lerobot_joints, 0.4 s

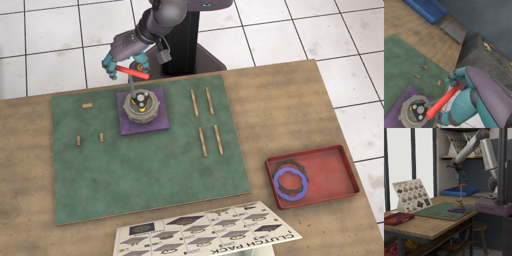R joints -24 17 -33 108 -35 51 95, 477 -135 1062, 1 0 -100, 16 -99 0, 67, tips 15 6 124, 24 88 126, 6 87 126, -10 41 66, -21 39 60. Torso joints 706. Base. Camera 1056 -9 1949, -42 4 -90, 0 100 4
{"j1.pos": -24.0, "j2.pos": 16.8, "j3.pos": -32.7, "j4.pos": 108.4, "j5.pos": -34.6, "j6.pos": 51.2, "j7.pos": 94.8, "grip.pos": 69, "thumb_x.pos": 15.1, "thumb_y.pos": 6.0, "thumb_z.pos": 124.4, "index_x.pos": 23.8, "index_y.pos": 87.6, "index_z.pos": 125.6, "middle_x.pos": 6.4, "middle_y.pos": 87.4, "middle_z.pos": 125.6, "ring_x.pos": -9.8, "ring_y.pos": 40.7, "ring_z.pos": 65.9, "little_x.pos": -21.5, "little_y.pos": 38.8, "little_z.pos": 59.9, "t1.pos": 706.3, "forward.pos": 0.0, "left.pos": 0.0, "turn_left.pos": 0.0}

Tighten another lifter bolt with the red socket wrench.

{"j1.pos": -23.3, "j2.pos": 26.1, "j3.pos": -34.6, "j4.pos": 97.5, "j5.pos": -23.3, "j6.pos": 69.0, "j7.pos": 109.9, "grip.pos": 69, "thumb_x.pos": 15.3, "thumb_y.pos": 6.2, "thumb_z.pos": 124.4, "index_x.pos": 23.8, "index_y.pos": 87.9, "index_z.pos": 125.6, "middle_x.pos": 6.4, "middle_y.pos": 87.5, "middle_z.pos": 125.6, "ring_x.pos": -9.8, "ring_y.pos": 40.7, "ring_z.pos": 65.9, "little_x.pos": -21.1, "little_y.pos": 39.2, "little_z.pos": 59.7, "t1.pos": 706.3, "forward.pos": 0.0, "left.pos": 0.0, "turn_left.pos": 0.0}
